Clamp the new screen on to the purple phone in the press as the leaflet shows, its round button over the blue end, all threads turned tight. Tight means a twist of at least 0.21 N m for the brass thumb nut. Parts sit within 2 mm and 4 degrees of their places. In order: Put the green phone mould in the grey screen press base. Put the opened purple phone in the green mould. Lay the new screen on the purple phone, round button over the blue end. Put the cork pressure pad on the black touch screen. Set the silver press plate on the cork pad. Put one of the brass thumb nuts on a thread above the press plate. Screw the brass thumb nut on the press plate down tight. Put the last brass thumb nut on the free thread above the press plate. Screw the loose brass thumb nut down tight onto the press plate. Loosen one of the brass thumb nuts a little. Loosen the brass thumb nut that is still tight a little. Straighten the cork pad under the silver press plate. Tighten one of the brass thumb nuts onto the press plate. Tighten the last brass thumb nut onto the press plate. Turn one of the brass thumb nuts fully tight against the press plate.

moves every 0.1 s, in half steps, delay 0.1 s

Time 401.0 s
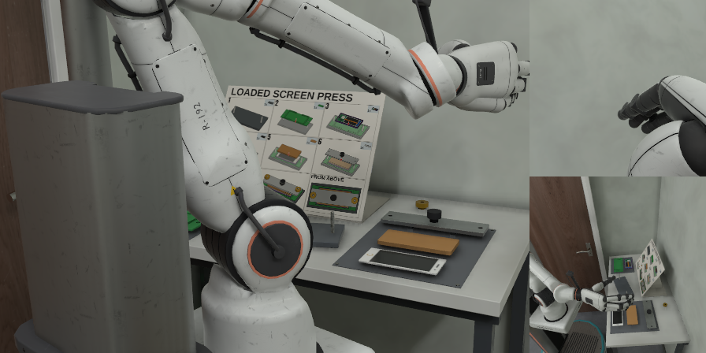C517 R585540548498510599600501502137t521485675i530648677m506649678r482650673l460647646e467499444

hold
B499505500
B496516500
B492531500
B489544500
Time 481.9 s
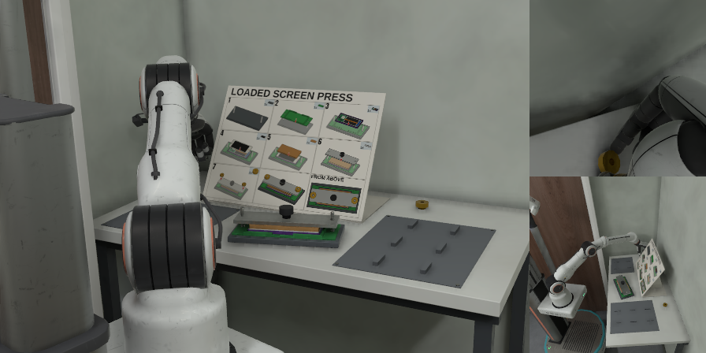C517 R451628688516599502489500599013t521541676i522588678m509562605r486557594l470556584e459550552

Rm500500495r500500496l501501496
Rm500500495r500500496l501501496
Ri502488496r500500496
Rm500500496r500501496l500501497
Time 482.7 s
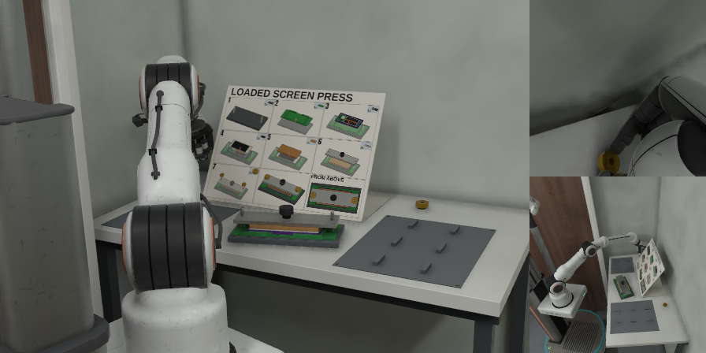C517 R451628688516599502489500599011t521542676i522587678m509562594r486557583l470558575e459550552

R502422494m500501497r499502498l500501498
R504406489
R506396481500504500500m500502498r499502499l500501499
R509392473500510500500
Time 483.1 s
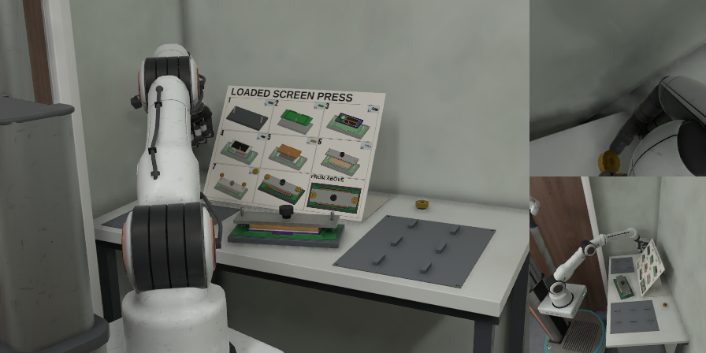C517 R451612687515599502489499599012t521542676i522587678m510563590r486559581l469559573e459544549

R513400462498520499500
R518410451498530499500
R523426438498536499500
R527440425498538499500
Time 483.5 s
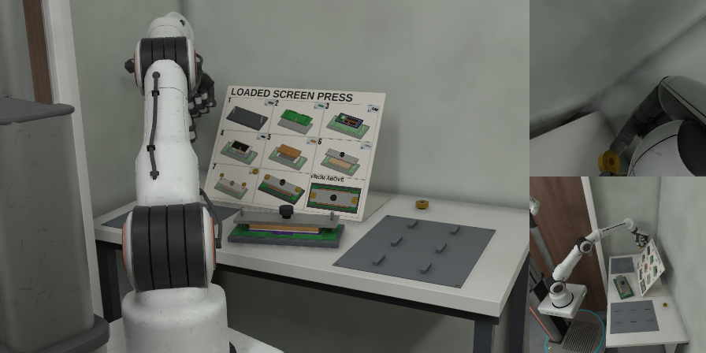C517 R454591678515599500507499600013t521542676i522587678m510564589r485560580l469560572e459533541

R530462417499538497500
R534480412497538497500
R535492408496538499500
R535496408496538499500
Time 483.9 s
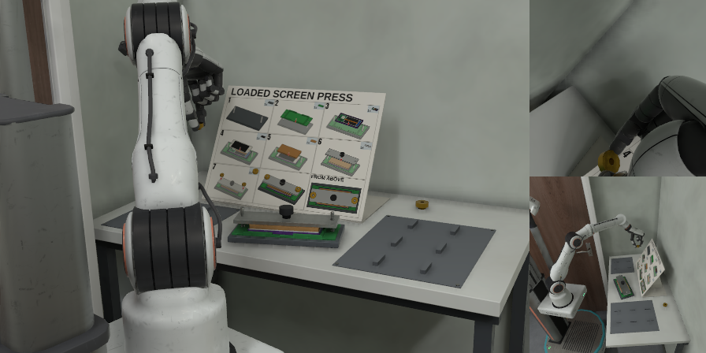C517 R461584660514599496535499594013t521542676i522587678m510564589r485560580l469560572e459519525

R535498408497538497500
R535500408495538496500
R535500408494538498500
R535500408496538499500
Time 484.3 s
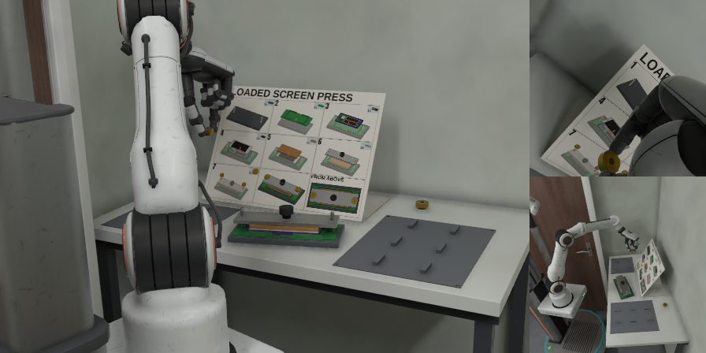C517 R469584640513599493560498580013t521542676i522587678m510564589r485560580l469560572e461511512

R535500408496538499500
R535500408494538498500
R537504409494538498500
R536510411496536499500
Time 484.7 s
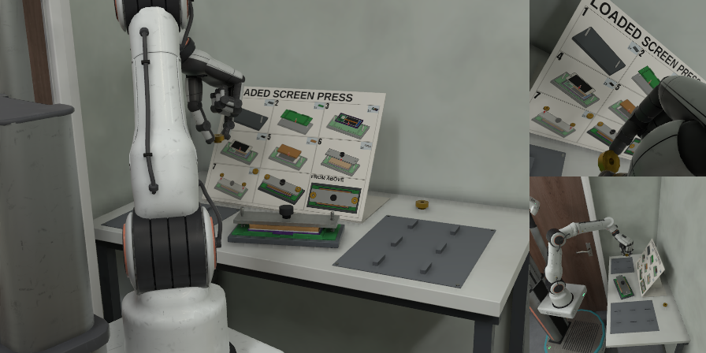C517 R475584623510599490578499562013t521542676i522587678m510564589r485560580l469560572e462508504

R536524411496538499500
R534540417496538499500
R528562429494532498500
R523574444494522498500t502512497r500501499
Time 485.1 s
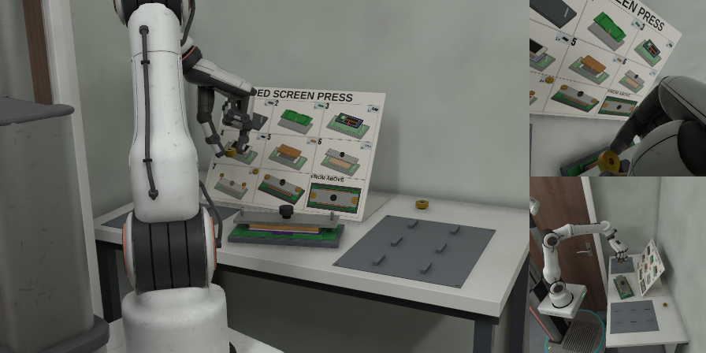C517 R483591602506599487593499536013t521542676i522587678m510564589r485560580l469560572e464505494

R515576463
R507568479
R504552489
R503536492
